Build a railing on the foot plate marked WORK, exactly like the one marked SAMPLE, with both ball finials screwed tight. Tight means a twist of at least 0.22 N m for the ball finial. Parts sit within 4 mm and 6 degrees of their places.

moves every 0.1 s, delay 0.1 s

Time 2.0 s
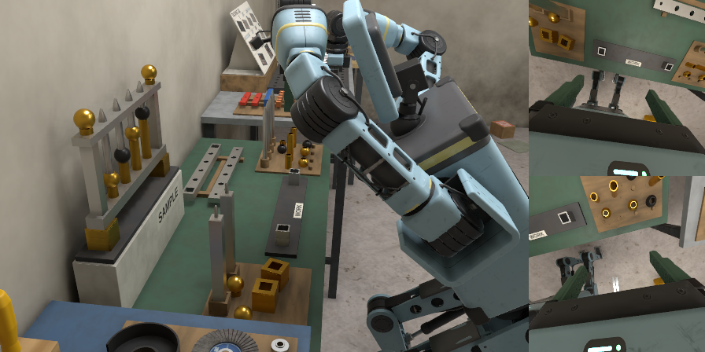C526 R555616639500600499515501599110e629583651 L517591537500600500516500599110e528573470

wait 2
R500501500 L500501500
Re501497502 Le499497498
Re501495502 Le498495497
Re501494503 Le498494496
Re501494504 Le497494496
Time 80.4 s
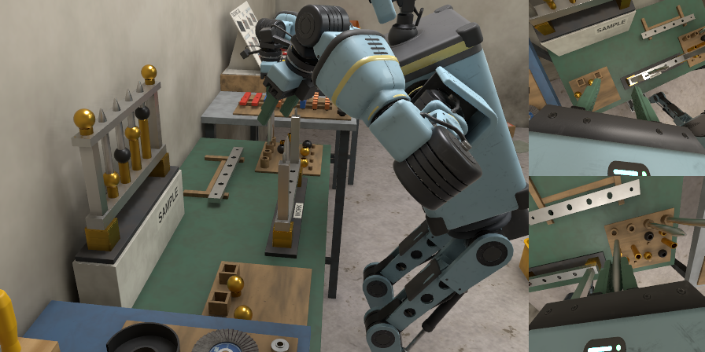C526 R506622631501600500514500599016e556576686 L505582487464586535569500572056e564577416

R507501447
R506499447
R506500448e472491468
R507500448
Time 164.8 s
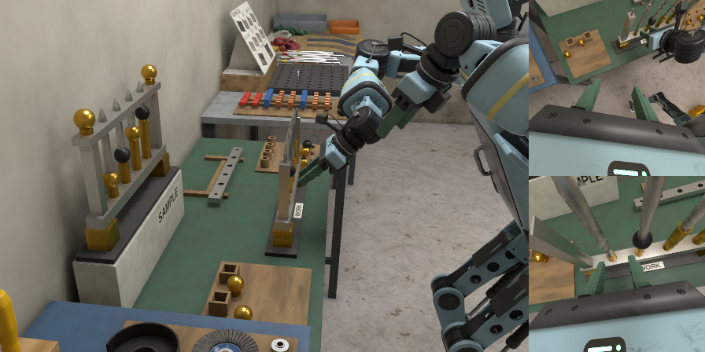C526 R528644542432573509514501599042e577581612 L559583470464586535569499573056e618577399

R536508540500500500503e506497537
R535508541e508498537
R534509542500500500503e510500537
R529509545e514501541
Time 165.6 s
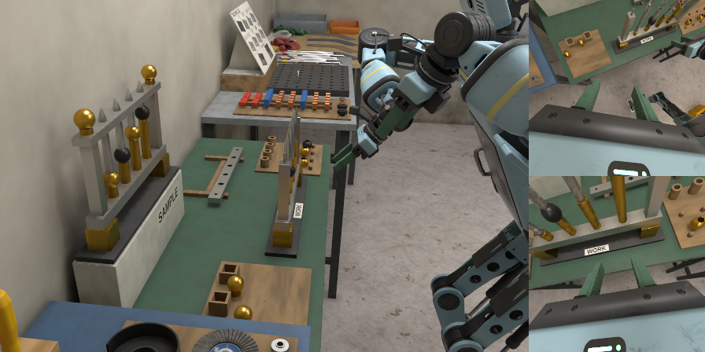C526 R553652581432573508513501599051e590580650 L559583470464586535568499573056e618577400

R500510553e536498546
R495509553500501499500e539500542
R492509553e544510541
R488509552e544512536
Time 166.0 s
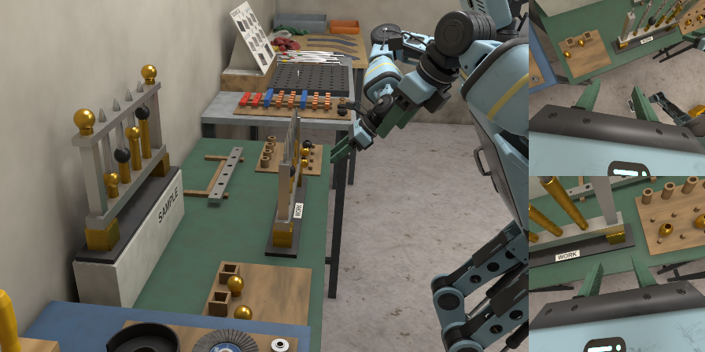C526 R552655604432573509514500599051e607582669 L559583470464586535568499573056e618577399

R485510552e543514530
R483508550501500500500e537509523
R483508548
R486506538
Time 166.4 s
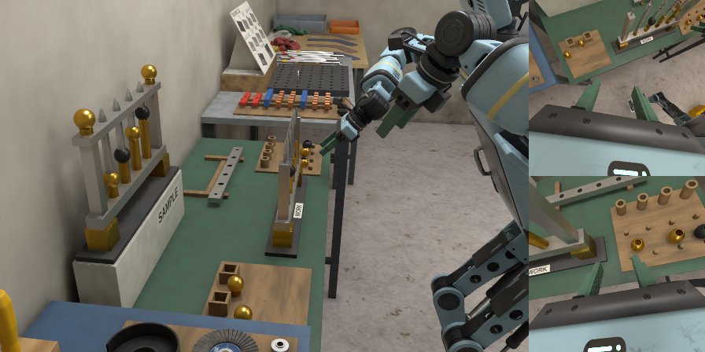C526 R546659626432573510514500599051e623585679 L559583470464586535568499573056e618577399

R490503526500500500500
R494502513
hold
R500500500
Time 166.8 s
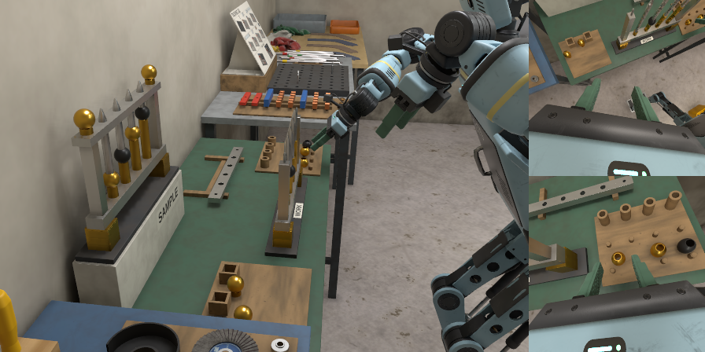C526 R542661636432573510514500599051e627586681 L559583470464586535568499573056e618577399

hold
hold
R497505500500500499500
R494511500499500499500
R490518500
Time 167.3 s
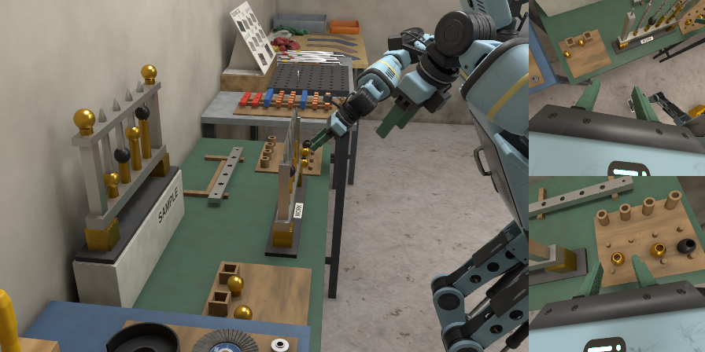C526 R541662636433574509514500599051e625587680 L559583470464586535568499573056e618577399

R488523501499500499500e484507492
R487524500
R487522501
R489520502
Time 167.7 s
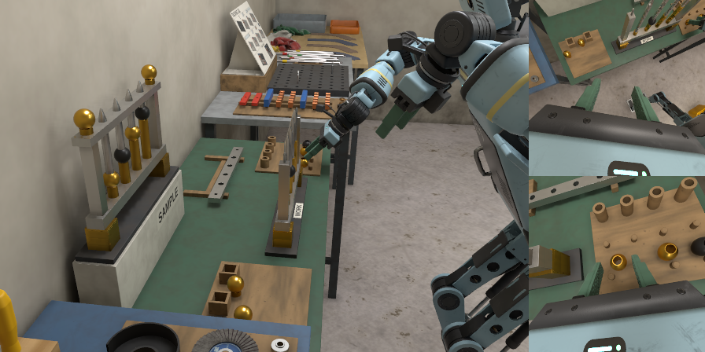C526 R536672636434574508514501599051e619590677 L559583470464586535568499573056e618577400

R491516501
R495509501
R499503500
hold
